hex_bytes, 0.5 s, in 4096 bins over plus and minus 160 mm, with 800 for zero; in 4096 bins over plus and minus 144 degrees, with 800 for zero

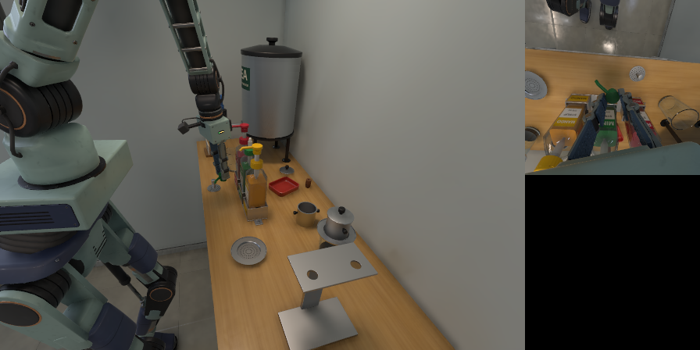R -115 392 668, 10 99 7, -58 0 82, 28. Base. Camera 510, 2 52 86, 100 -4 0

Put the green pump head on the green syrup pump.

6357C62A5822803901E2A800800800
